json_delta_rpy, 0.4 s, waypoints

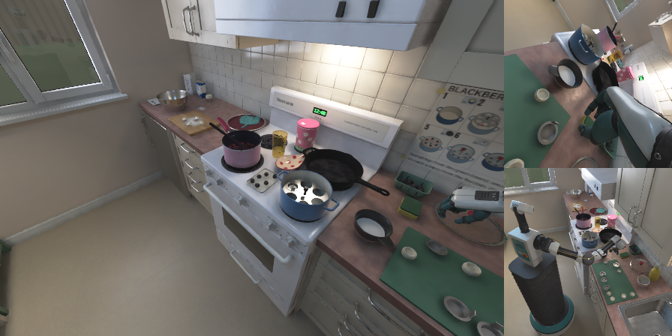R 475 -596 1074, 21 -15 -97, 59 81 0, 10, tips 15 29 124, 16 64 125, 6 44 74, -10 40 66, -22 39 59. Base. Head 2 38. Camera 77 -5 1564, 79 3 -62, 3 -100 -1

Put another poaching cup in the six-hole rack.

{"arm": {"position": {"x": 0.4, "y": -1.3, "z": -119.3}, "rotation": {"roll": 0.0, "pitch": 0.0, "yaw": -1.3}, "thumb": {"thumb_x": 0.1, "thumb_y": -0.2, "thumb_z": 0.0}, "index": {"index_x": -0.1, "index_y": 0.4, "index_z": 0.0}, "middle": {"middle_x": -0.1, "middle_y": -0.1, "middle_z": -0.1}, "ring": {"ring_x": -0.1, "ring_y": 0.0, "ring_z": -0.3}, "little": {"little_x": 0.6, "little_y": 0.0, "little_z": -0.3}}, "base": {"forward": 0.1, "left": 0.2, "turn_left": 0.0}}
